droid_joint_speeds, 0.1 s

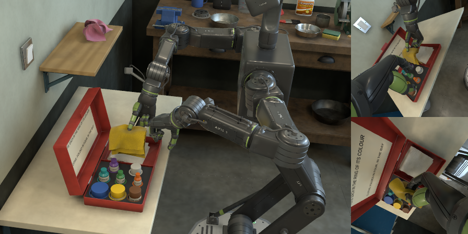R joints 92 -3 -94 84 -103 64 12, 473 214 1007, 30 83 -47, 3 -50 -86, 2, tips 16 42 122, 23 58 125, 6 58 124, -10 43 56, -22 42 51. L joints 82 105 -73 130 107 -54 -16, 339 338 1054, 8 -6 -100, -78 62 -10, 39, tips 15 -20 125, 23 -74 125, 6 -74 125, -10 -40 66, -22 -40 59. Torso joints 439. Base. Camera 210 1626 1965, 6 -84 -53, -99 -10 5

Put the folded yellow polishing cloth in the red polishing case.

[-0.03, 0.01, -0.03, 0.02, -0.03, -0.02, 0.02, 1.00, 0.000, 0.000, 0.000, 0.000, 0.000, 0.000, 0.000, 0.000, 0.000, 0.000, 0.000, 0.000, 0.000, 0.000, 0.000, 0.00, 0.00, 0.00, 0.00, 0.00, 0.00, 0.00, 0.59, 0.000, 0.000, 0.000, 0.000, 0.000, 0.000, 0.000, 0.000, 0.000, 0.000, 0.000, 0.000, 0.000, 0.000, 0.000, 0.000, 0.000, 0.000, 0.00]
